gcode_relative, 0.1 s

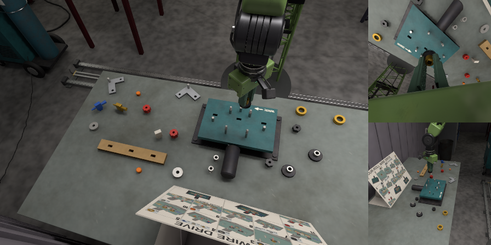R 813 -37 1062, 0 0 -100, 79 -61 0, 17. Base. Camera 1261 -34 1648, -49 -23 -84, -27 96 -10

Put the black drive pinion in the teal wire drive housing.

G91 G1 X-5.7 Y-1.5 Z-22.7 A0.0 B-0.1 C0.6 S6.7
